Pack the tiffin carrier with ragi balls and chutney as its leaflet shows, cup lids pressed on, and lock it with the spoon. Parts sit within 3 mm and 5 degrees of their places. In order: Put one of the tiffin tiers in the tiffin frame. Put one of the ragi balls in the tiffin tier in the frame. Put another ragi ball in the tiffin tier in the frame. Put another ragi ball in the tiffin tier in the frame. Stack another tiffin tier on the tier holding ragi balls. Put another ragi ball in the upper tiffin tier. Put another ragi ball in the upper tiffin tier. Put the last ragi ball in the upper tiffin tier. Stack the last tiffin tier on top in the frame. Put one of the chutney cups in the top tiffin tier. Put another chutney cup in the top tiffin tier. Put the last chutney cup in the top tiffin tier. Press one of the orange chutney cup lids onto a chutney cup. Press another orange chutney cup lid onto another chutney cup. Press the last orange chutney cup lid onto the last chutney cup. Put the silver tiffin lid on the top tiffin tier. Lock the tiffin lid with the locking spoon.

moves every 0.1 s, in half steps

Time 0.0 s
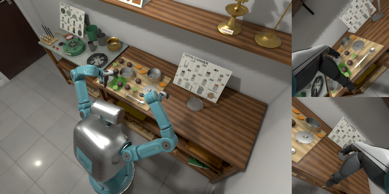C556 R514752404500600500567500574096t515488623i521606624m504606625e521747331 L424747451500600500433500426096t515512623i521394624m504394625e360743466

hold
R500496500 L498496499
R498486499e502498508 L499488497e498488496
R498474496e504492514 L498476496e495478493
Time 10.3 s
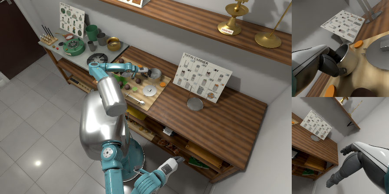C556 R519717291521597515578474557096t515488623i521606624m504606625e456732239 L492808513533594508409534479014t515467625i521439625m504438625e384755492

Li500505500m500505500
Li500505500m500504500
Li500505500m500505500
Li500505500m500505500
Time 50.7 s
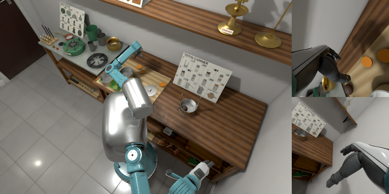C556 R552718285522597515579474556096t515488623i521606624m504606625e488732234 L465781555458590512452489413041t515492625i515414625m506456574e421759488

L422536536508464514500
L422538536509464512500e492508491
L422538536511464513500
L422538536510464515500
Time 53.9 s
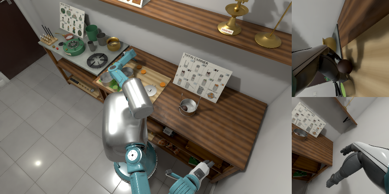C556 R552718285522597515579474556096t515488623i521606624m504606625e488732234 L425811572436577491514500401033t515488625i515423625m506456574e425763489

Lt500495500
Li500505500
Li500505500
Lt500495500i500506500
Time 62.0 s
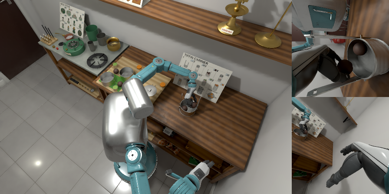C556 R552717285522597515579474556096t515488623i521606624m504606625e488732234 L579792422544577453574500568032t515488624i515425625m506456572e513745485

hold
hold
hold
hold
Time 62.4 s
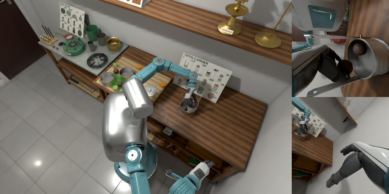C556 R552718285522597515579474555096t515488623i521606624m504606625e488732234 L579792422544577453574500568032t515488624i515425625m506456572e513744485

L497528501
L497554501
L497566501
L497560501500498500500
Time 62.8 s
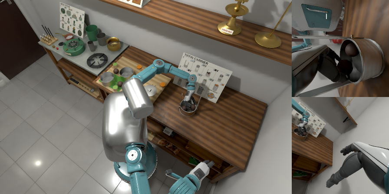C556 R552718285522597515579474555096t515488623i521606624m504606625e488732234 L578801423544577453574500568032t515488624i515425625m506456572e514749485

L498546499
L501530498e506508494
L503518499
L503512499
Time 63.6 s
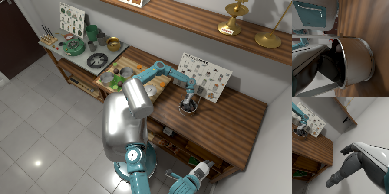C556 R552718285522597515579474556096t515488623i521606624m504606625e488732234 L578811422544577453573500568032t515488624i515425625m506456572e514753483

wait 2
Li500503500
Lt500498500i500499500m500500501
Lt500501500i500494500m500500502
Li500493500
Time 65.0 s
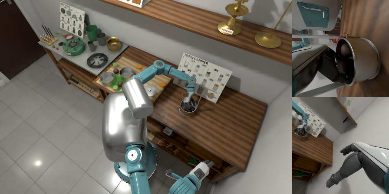C556 R552718285522597515579474555096t515488623i521606624m504606625e488732234 L578804422544576453573500568037t515489624i515418626m506456574e514750484

L499434502e500466507
L503436499
L503460499
L500486500
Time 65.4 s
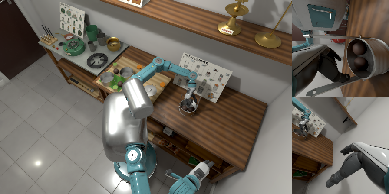C556 R552718285522597515579474555096t515488623i521606624m504606625e488732234 L579792422544577453573500568037t515489624i515418626m506456574e513744486

hold
hold
hold
L507500520500492500500t500503500i500497500
L514500540498482499500
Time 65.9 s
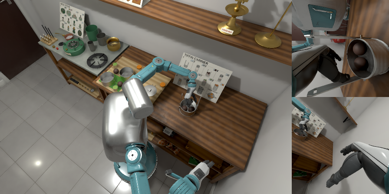C556 R552718285522597515579474555096t515488623i521606624m504606625e488732234 L579792423544577453573500569037t515489624i515417626m506456574e513745486

L513500558498472499500t500503500
L507500564498468499500
L494500566498468496500e444494537
L479500564498468496500e432488542
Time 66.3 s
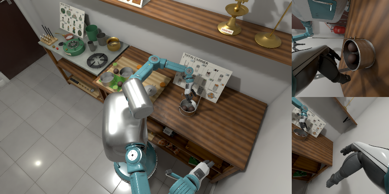C556 R552717285522597515579474555096t515488623i521606624m504606625e488732234 L581792437555575464555500583042t515492624i515415626m506456574e504744492

L456500560499468497500
L439502557499470497500
L437500549499474497500
L445500540498478499500
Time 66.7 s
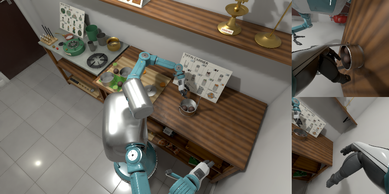C556 R552717286522597515579474556096t515488623i521606624m504606625e489733234 L570792450563574476536500593042t515492624i515415626m506456574e484743501

L466500522498488499500
hold
L500500500500500500500
hold
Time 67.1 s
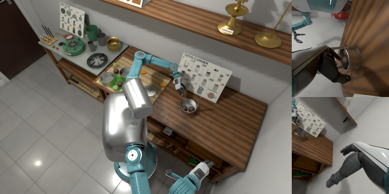C556 R552718285522597515579474555096t515488623i521606624m504606625e489733234 L566792453565573479530500595042t515492624i515415626m506456574e478742503

hold
B497498504
B491492516
B483484533
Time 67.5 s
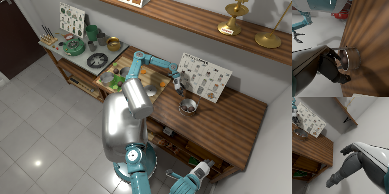C556 R552718286521597515578474557096t515488623i521606624m504606625e490733234 L563792454565573481528500596042t515492624i515415626m506456574e474742502

B475476548
B469470559
B466467564
B467467564
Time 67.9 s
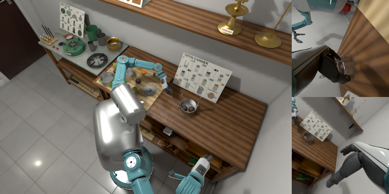C556 R553717291518597519567474569096t515488623i521606624m504606625e501733229 L535792458568573492512500599042t515492624i515415626m506456574e439742490

B470470560
B475475550
B481482536
B490491519
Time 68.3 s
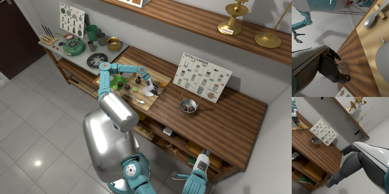C556 R553717295515597521556474578096t515488623i521606624m504606625e511733226 L512792457568573502497500600042t515492624i515415626m506456574e410742475

hold
hold
hold
hold
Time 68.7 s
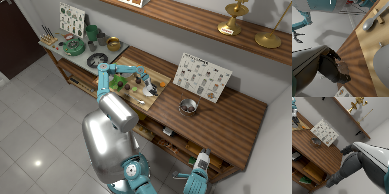C556 R554718296515597521555474580096t515488623i521606624m504606625e512733226 L509792458568573503495500600042t515492624i515415626m506456574e409742474

hold
hold
hold
hold
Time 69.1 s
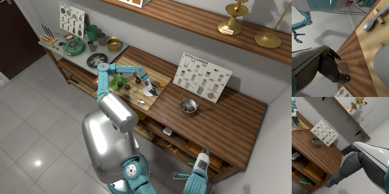C556 R553718296515597521555474580096t515488623i521606624m504606625e512733226 L509792458568573503495500600042t515492624i515415626m506456574e409742474

L486502513500490500500
L472506528501478498500
L461508540502468497500
L456508544500464496500
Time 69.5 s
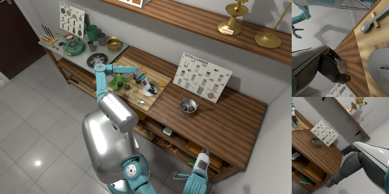C556 R553717296515597521555474580096t515488623i521606624m504606625e512733226 L504793463568572513482500598042t515492624i515415626m506456574e401742472

L455508546499464497500
L457508547501464498500
L455508546501464498500
L455508546502464497500
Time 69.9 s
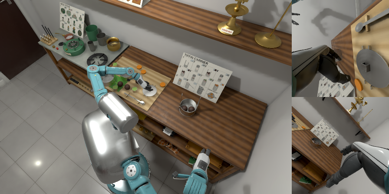C556 R553718296515597521555474579096t515488623i521606624m504606625e512733226 L495795473563571531456500590042t515492624i515415626m506456574e389740468

L457508547502464497500
L457510547501464498500
L457508547501462498500
L458508545503462499500
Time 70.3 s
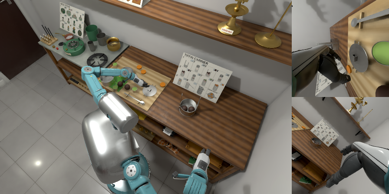C556 R553718296515597521555474579096t515488623i521606624m504606625e512733226 L485796484554570547434500575042t515492624i515415626m506456574e380737463

L457508547504464498500
L460508546504466498500e483478486
L465508540501470498500
L473506531501476498500e497472498
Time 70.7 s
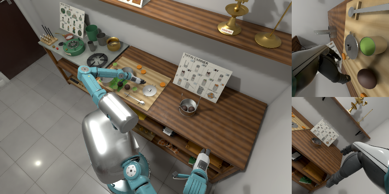C556 R553718296515597521555474580096t515488623i521606624m504606625e512733226 L476798494541568560418500557042t515492624i515415626m506456574e377733460

L476504525500480500500e494488494
L477504524500480500500e481514489
L475504532503476499500
L475504532503476499500
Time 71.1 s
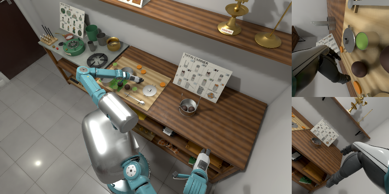C556 R553717296515596521555474579096t515488623i521606624m504606625e512732226 L471799499532567566410500544042t515492624i515415626m506456574e374734458

L485502519
L494502506500496500500
L500500500
hold
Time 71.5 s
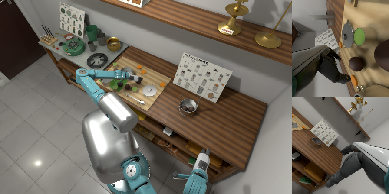C556 R553718296515597521555474579096t515488623i521606624m504606625e511732226 L469799502528567569407500538042t515492624i515415626m506456574e372737457

hold
hold
hold
L500524500
L501548503
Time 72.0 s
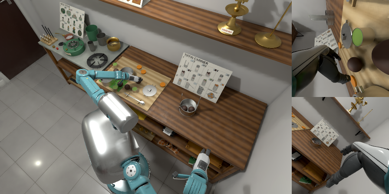C556 R553718296515597521555474579096t515488623i521606624m504606625e511732226 L469803502528567569408500538042t515492624i515415626m506456574e372738457

L501556503
L500548500
L498528499
hold
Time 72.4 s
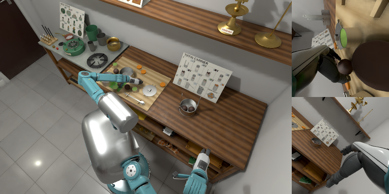C556 R553718296515597521555474580096t515488623i521606624m504606625e512732226 L469811502528567569408500538042t515492624i515415626m506456574e374744458

L500502500
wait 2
Lt500494500i500504500
hold
Li500504500
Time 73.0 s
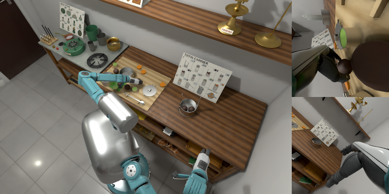C556 R553718296515597521555474580096t515488623i521606624m504606625e512732226 L469811502528567569408500538036t515488624i515418626m506456574e374744458

Lt500496500i500505500
Li500505500
Lt500497500i500505500
Lt500496500i500506500
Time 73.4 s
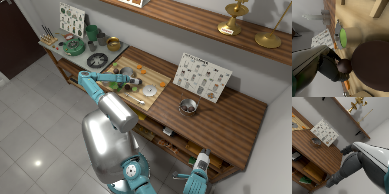C556 R553718296515597521555474580096t515488623i521606624m504606625e512732226 L469811502528567569408500538031t515485624i515423626m506456574e374744458

Li500506500
Lt500496500i500506500
Lt500495500i500507500
Li501508500
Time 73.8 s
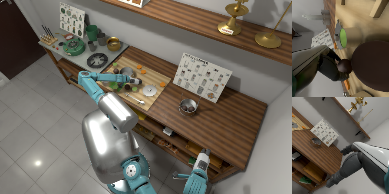C556 R553718296515597521555474579096t515488623i521606624m504606625e512732226 L469811502528567569408500538028t515484625i514426626m506456574e374744458

Li501508499
Lt501498500i501505499
Lt500497500i500506499m500500499
hold
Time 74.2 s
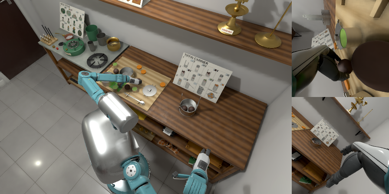C556 R553718296515597521555474579096t515488623i521606624m504606625e512732226 L469811502528567569408500538027t515485625i515429626m506456574e374744458

hold
Li501505499m500500499
L500484500
L499456502
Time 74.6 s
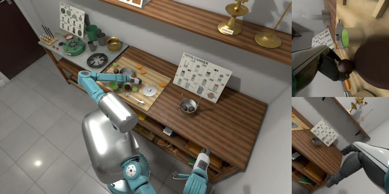C556 R553718296515597521555474580096t515488623i521606624m504606625e512732226 L469808502528567569407500538027t515485625i515429626m506456573e374744458

L507432495
L522422485e496480495
L545430470501498498500e507506504
L569446457
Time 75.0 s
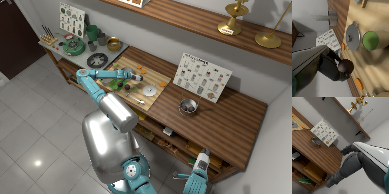C556 R553717296515597521555474580096t515488623i521606624m504606625e512733226 L475794498528567569407500537027t515485625i515430626m506456573e373739458

L586456448500496500500
L590464444500496500500
L593466443501496498500
L591466442
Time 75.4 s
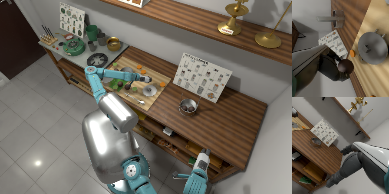C556 R553718296515597521555474580096t515488623i521606624m504606625e512733226 L494786486526567570406500535027t515485625i515429626m506456573e386741467

L591466442500496500500
L591464442
L591466442500498500500
L590466444500498500500e620478516
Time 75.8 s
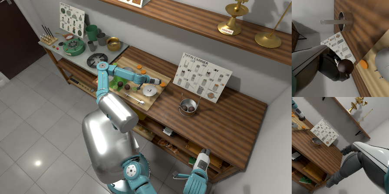C556 R553718296515597521555474580096t515488623i521606624m504606625e512733226 L513779474524567570405500533027t515485625i515429626m506456573e409739474

L590466444503496499500
L591464442503496499500
L590468441
L591466442498498499500
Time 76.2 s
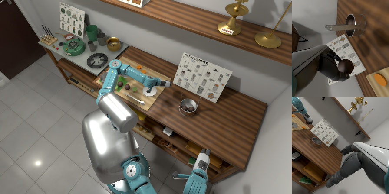C556 R553718296515597521555474580096t515488623i521606624m504606625e512732226 L530773463523566571405500530027t515485625i515429626m506456573e434735474

L591466442500496500500e610472469
L591464442e606470460
L591464442501498498500e599476453
L590466444498498499500e594480446
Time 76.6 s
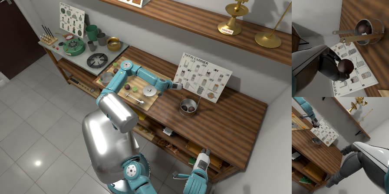C556 R553718296515597521555474580096t515488623i521606624m504606625e512733226 L552765450521567572404500528027t515485625i515429626m506456573e457729465

L590466444500496500500
L590466441
L586480443501498498500
L576506452501498498500
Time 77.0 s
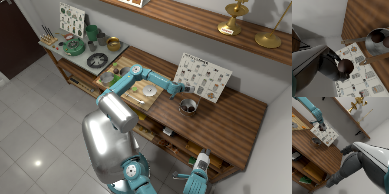C556 R553718296515597521555474579096t515488623i521606624m504606625e512733226 L570760438518567572403500525027t515485625i515429626m506456573e475727451

L557542466
L528576484e525534477
L505596499e508542498
L499602502
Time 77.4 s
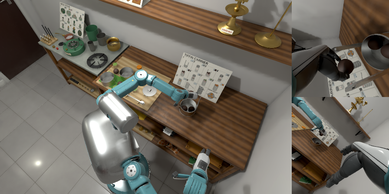C556 R553717296515597521555474580096t515488623i521606624m504606625e512733226 L575776435518567572403500524027t515485625i515429626m506456573e482733444

L500598500
L500590500
L500566500
L499532502
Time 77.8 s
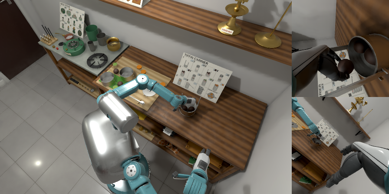C556 R553718296515597521555474580096t515488623i521606624m504606625e512733226 L575792435518566572403500525027t515485625i515429626m506456573e483743444

hold
hold
hold
hold
